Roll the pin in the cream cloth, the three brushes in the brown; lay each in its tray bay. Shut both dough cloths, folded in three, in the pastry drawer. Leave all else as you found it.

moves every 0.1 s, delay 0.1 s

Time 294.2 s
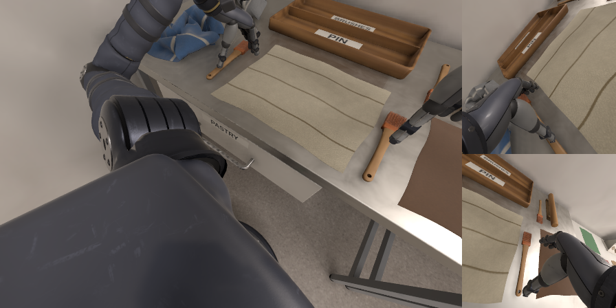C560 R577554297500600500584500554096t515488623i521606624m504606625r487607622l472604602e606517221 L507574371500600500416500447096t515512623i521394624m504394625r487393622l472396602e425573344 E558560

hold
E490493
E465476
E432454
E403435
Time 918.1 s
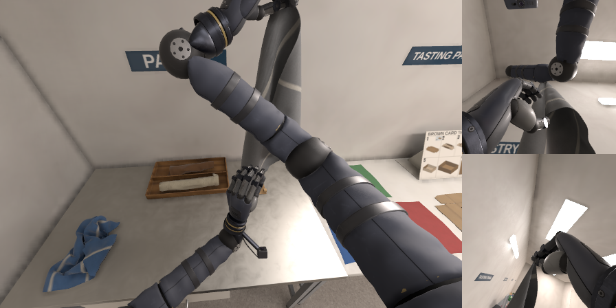C540 R527500362588518545516402508000t513548622i523551626m504549625r487547622l473549609e543562321 L523591335553453571528588537045t515483624i521423625m504423625r487423621l473421609e444631261 E494540

hold
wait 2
L500500500
hold
hold
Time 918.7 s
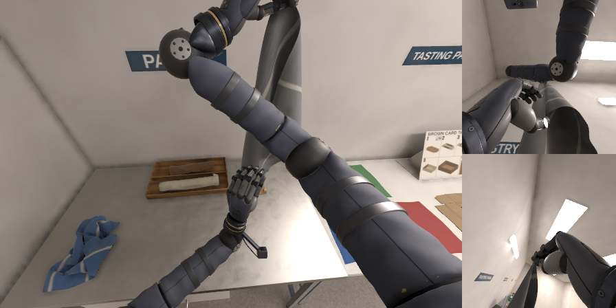C540 R527500362588518545516402508000t513548622i523551626m504549625r487547622l473549609e543562321 L523591335553453571528588537045t515483624i521423625m504423625r487423621l473421609e444631261 E494540

hold
hold
hold
hold
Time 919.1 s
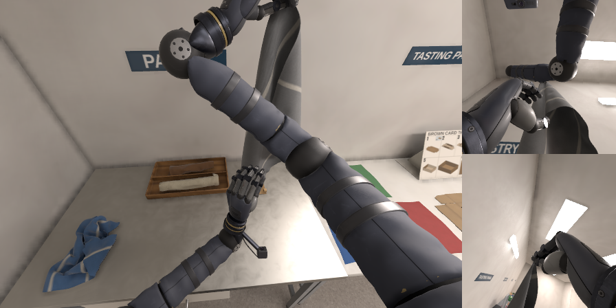C540 R527500362588518545516402508000t513548622i523551626m504549625r487547622l473549609e543562321 L523591335553453571528588537045t515483624i521423625m504423625r487423621l473421609e444631261 E494540

Li500498500m500501500
Lt500507501i498491502m500509497r500506499l500501500
Lt500517501i496482501m501525480r501522488l502516497
Lt501522500i495476499m502531460r502534468l506535482
Lt501521497m502520460r502528454l506538460
Lt501514497i498489497m501508474r501514462l503522457
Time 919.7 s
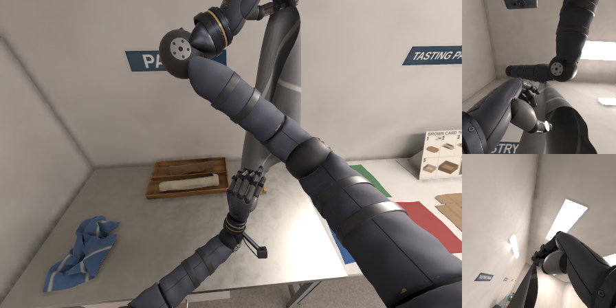C540 R527500362588518545516402508000t513548622i523551626m504549625r487547622l473549609e543562321 L523591335553453571528588537056t515499626i517405626m505449604r488446607l476439605e444631261 E494540

Lt500507498m500501488r501503481l501505473
Lm500501494l500499489
Lm500500496r500500498l500499497
Lr500500496l500499497
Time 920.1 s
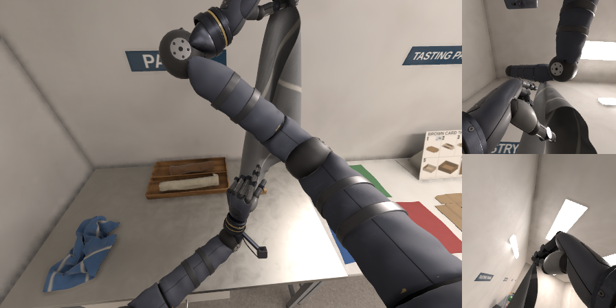C540 R527500362588518545516402508000t513548622i523551626m504549625r487547622l473549609e543562321 L523591335553453571528588537071t515512623i516394624m506456576r490460570l479462563e444631261 E494540

Lt500489502i500512502
L500499501t500483502i500519502
L500498503500501500500
L501498505t500489500i500512500
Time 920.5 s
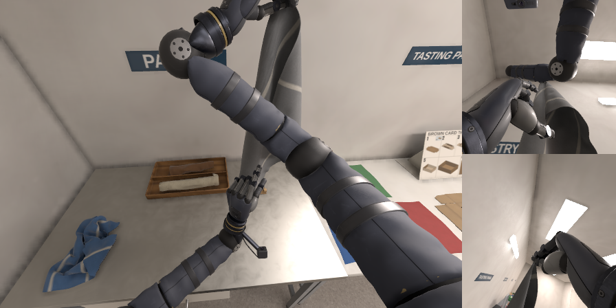C540 R527500362588518545516402508000t513548622i523551626m504549625r487547622l473549609e543562321 L523591335553453571528588537057t515503625i516406625m506456574r490460567l478461560e444631261 E494540

L501498506500501500500t500490500i500512500
L501497506t500489500i500512500
L501497505500501500500t500490500i500505500
L502497505t500502500
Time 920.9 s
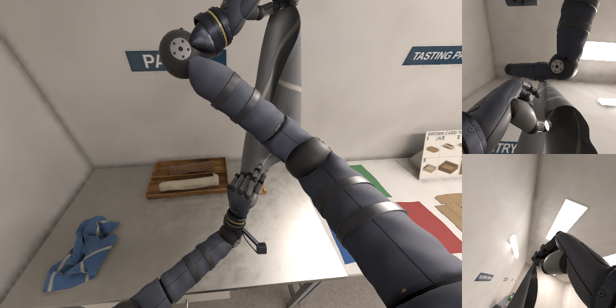C540 R527500362588518545516402508000t513548622i523551626m504549625r487547622l473549609e543562321 L523590338554453570529588537034t515488625i516422626m506456574r490460567l478461560e445630263 E494540

L501497506500501500500t500494499i500510499m500500499r500499498l501500499
L501497506500502500500t500498500i500503500m501500500r500500499l501500500
L501497505t500495500
L502497505500501500500t500498500m500500501
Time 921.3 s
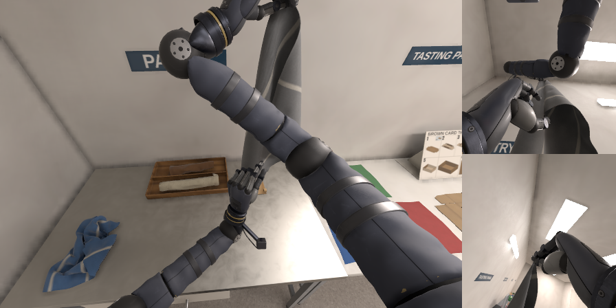C540 R527500362588518545516402508000t513548622i523551626m504549625r487547622l473549609e543562321 L524589341556453569530588536025t515483625i516429625m506456574r490460565l479460559e445629266 E494540

L501497506
L501497506500501500500
L501497505
L501497505500501500500
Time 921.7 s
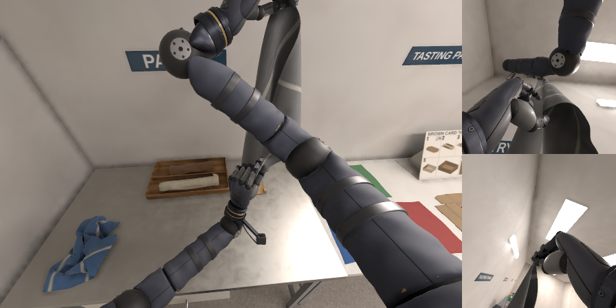C540 R527500362588518545516402508000t513548622i523551626m504549625r487547622l473549609e543562321 L524588343557453568530588536024t515481625i516426625m506456575r490460566l479461560e446628268 E494540

L501497506i499499500
L501498505500501500500
L501499503
hold
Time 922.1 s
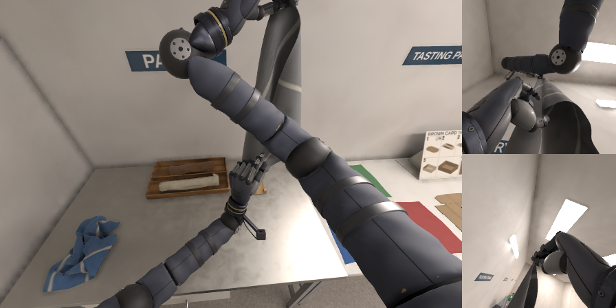C540 R527500362588518545516402508000t513548622i523551626m504549625r487547622l473549609e543562321 L525586345558453567531588536024t515481625i515426625m506456575r490460566l479461560e447627270 E494540

hold
hold
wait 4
L500497501501501500500
L500495502
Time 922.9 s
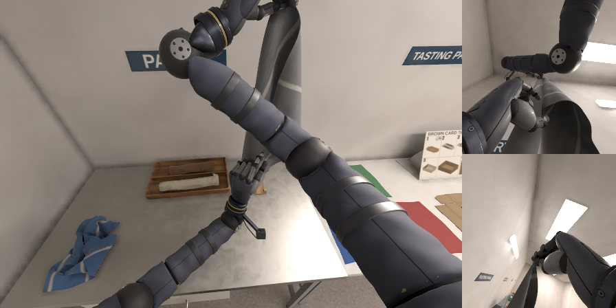C540 R527500362588518545516402508000t513548622i523551626m504549625r487547622l473549609e543562321 L525586346558453567531588536025t515481625i515426625m506456575r490460566l479461560e447626270 E494540

L501492504502501499500e500494510
L501491505502502498500e501491514
L502491506502502498500e502491514
L503492507502502498500e504491513
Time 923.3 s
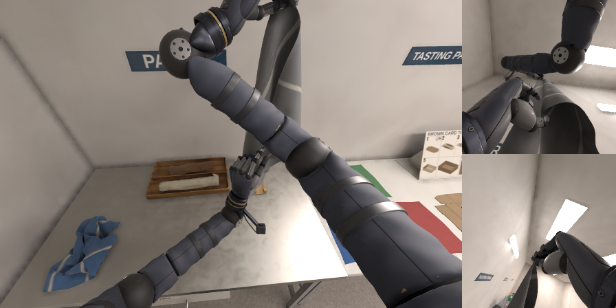C540 R527500362588518545516402508000t513548622i523551626m504549625r487547622l473549609e543562321 L525583348558450564534587537025t515481625i515426625m506456575r490460566l479461560e447624274 E494540

L504493507502501498500e505491513
L505494508e505491512
L507495508e506491511
L507495508500501500500e507490511
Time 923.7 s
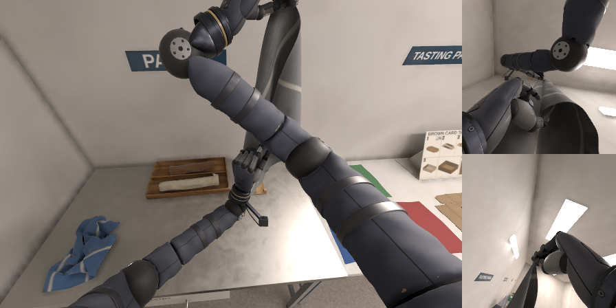C540 R527500362588518545516402508000t513548622i523551626m504549625r487547622l473549609e543562321 L527580351558447562536585539025t515481625i515426625m506456575r490460566l479461560e449620280 E494540

L506495506e505492509
L503495504500500500500e501494507
L500494501e496496505
L499494498e494498504
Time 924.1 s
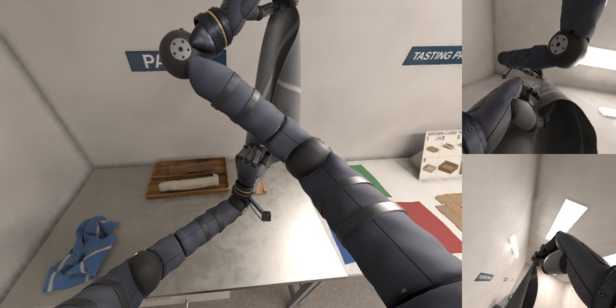C540 R527500362588518545516402508000t513548622i523551626m504549625r487547622l473549609e543562320 L529578354558447561536585539025t515481625i515426625m506456575r490460566l479461560e451616284 E494540

hold
hold
hold
L500500500
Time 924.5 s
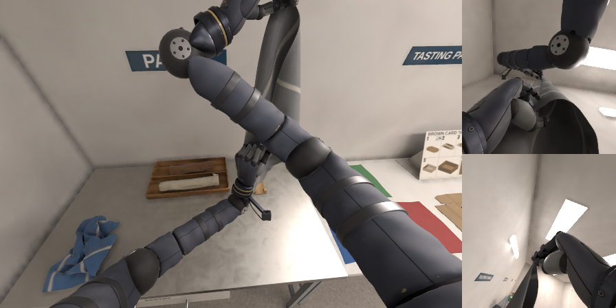C540 R527499362588518545516402508000t513548622i523551626m504549625r487547622l473549609e543562321 L529576353558447562536585539025t515481625i515426625m506456575r490460566l479461560e450616285 E494540

hold
hold
hold
hold
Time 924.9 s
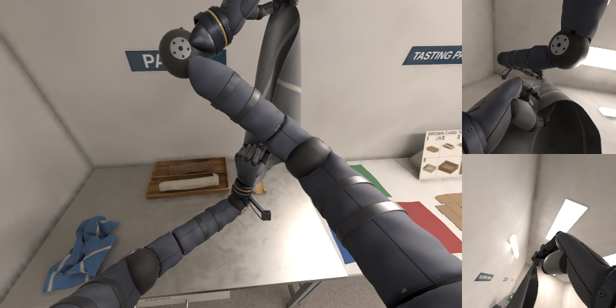C540 R527499362588518545516402508000t513548622i523551626m504549625r487547622l473549609e543562321 L529576353558447562536585539025t515481625i515426625m506456575r490460566l479461560e449616285 E494540

hold
Lt500495500i500506500
hold
Lt500495500i500506500
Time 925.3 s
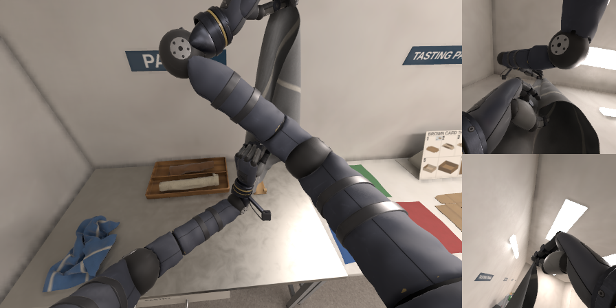C540 R527499362588518545516402508000t513548622i523551626m504549625r487547622l473549609e543562321 L529576353558447562536585539021t515478625i515428626m506456575r490460566l479461560e449616285 E494540

Lt500495500i500506500
Lt499496500i500506500
Lt499495500i500506500
Lt500495500i501506500
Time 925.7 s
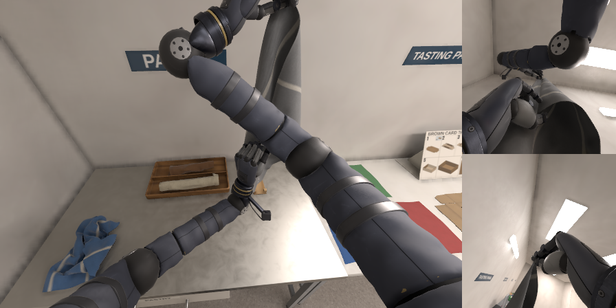C540 R527499362588518545516402508000t513548622i523551626m504549625r487547622l473549609e543562321 L529576353558447562536585539012t515473625i515435626m506456575r490460566l479461560e449616285 E494540

Lt500495500i501506500
Lt500495500i501506500
Lt500495500i500506500
Lt500495500i500506500
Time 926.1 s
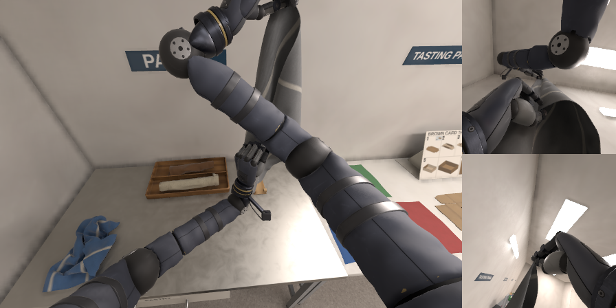C540 R527499362588518545516402508000t513548622i523551626m504549625r487547622l473549609e543562321 L529576353558447562536585539002t515467625i516442626m506456575r490460566l479461560e449616285 E494540

Lt500495500i501506500
Lt500495500i501507499
Lt500494500i501507498
Lt500493499
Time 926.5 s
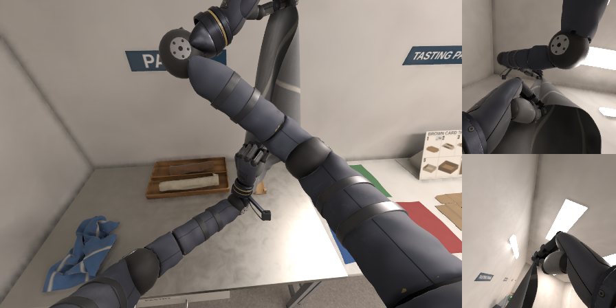C540 R527499362588518545516402508000t513548622i523551626m504549625r487547622l473549609e543562321 L529576353558447562536585539000t515463625i517447626m506456575r490460566l479461560e449616285 E494540

Lt500493499i500503499
Lt502484494i503516494m500500498r500499499l500500498
Lt503473488i505526488m500500497r500500497
Lt504467484i506532483m500500497l500500497
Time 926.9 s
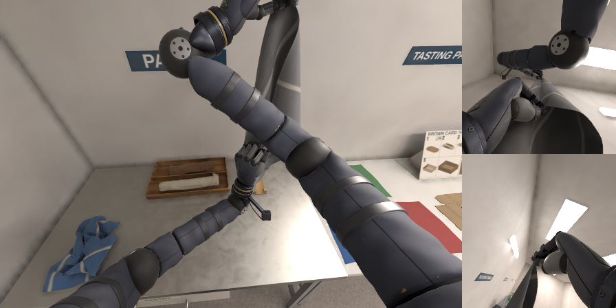C540 R527499362588518545516402508000t513548622i523551626m504549625r487547622l473549609e543562321 L529576353558447562536585539000t515462626i517448626m506456574r490460565l479460559e449616285 E494540

Lt503466484m500500497r500500497
Lm500500497r500500497l501500498
Lm500500497r500500497l501499498
Lm500500497r500500497l501499498
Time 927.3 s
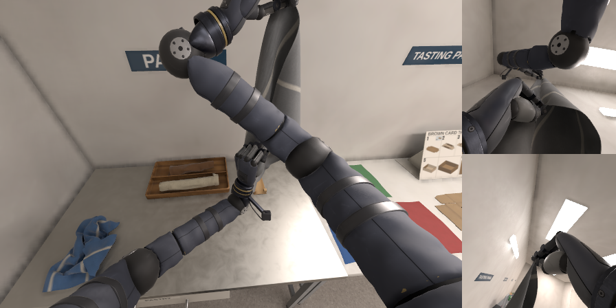C540 R527499362588518545516402508000t513548622i523551626m504549625r487547622l473549609e543562321 L529576353558447562536585539000t515461625i517448626m506456570r490460561l479460556e449616285 E494540

Lm500500497r500500497l500500498
Lm500500497l500500498
Lm500500497r500499498l500500498
Lm500500497l500499498
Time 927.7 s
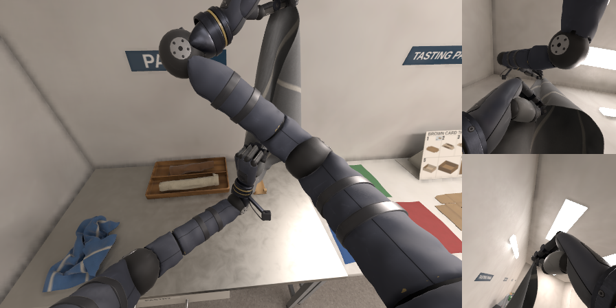C540 R527499362588518545516402508000t513548622i523551626m504549625r487547622l473549609e543562321 L529576353558447562536585539000t515461625i517448626m506456566r490460558l479460553e449616285 E494540

Lm500499498r500499499
Lm500499498r499499499
Ll500499499
L500500498r499499499
R500503499499497500500 L498502495499500501500r500499499
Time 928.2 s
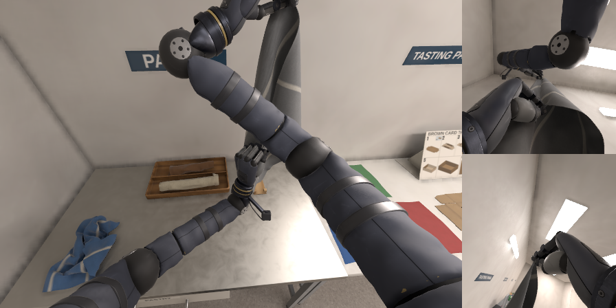C540 R527499362588518545516402508000t513548622i523551626m504549625r487547622l473549609e543562321 L529576353558447562536585539000t515461625i517448626m506455563r490459557l478458551e449616285 E494540

R500506498498493501500 L496504492498501503500r500498499
R500508498497489502500e509511500 L493505488497501504500
R499510497496486502500e510512500 L490506485497501504500
R500511497496486502500 L488506485497501505500
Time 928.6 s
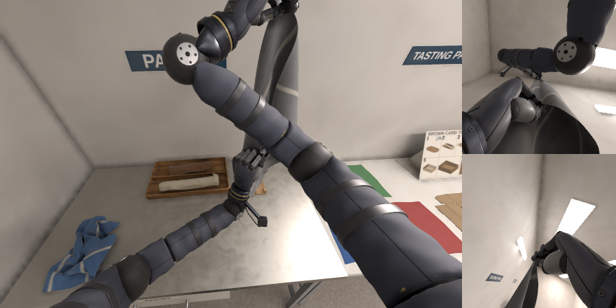C540 R526503362581521555516402514000t513548622i523550626m504549625r487547622l473549609e545565320 L527578349561452563533588535000t515461625i517448626m506455562r490457556l478458551e444618282 E494540

R500511498496486502500 L487505486496502505500
R500512499495486502500 L485504488496502505500
R500512498495486502500 L483503490496501505500
R500512498496486502500 L482501492496502506500
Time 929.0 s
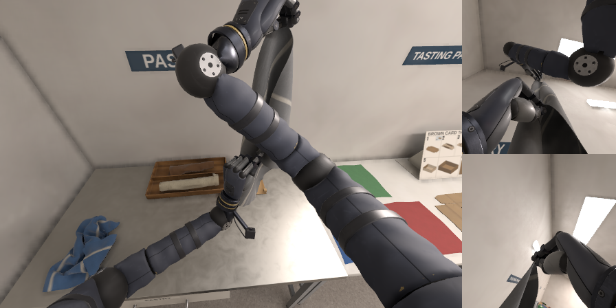C540 R526508362567528569515404524000t513548622i523550626m504549625r487547622l473549609e548572320 L521581344566461564526592529000t515461625i517448626m506455562r490457556l478458551e432621277 E494540

R500512497496486502500 L480501493495502507500
R500513497495485502500 L477500493494502507500
R500513497495486502500 L475500492494502507500
R500513497495486502500 L473500492495502507500e462488489
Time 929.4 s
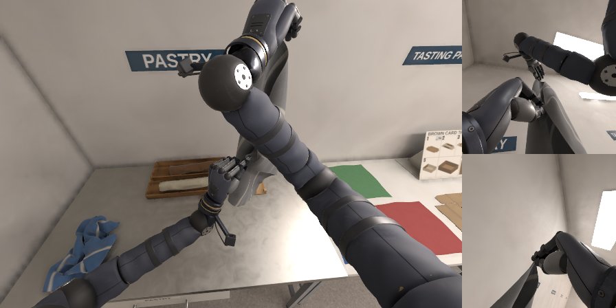C540 R525514361549535580511407534000t513548623i523550626m504549625r487547622l473549609e551580318 L512582340571474565517596520000t515462625i517448626m506455562r490457556l478458551e419621271 E494540

R500513496495486502500 L472499494495502507500
R500513496496486503500e511514495 L471499495494502507500
R501513496496486503500 L470499495494502507500
R501513496495486502500 L471499495494503507500
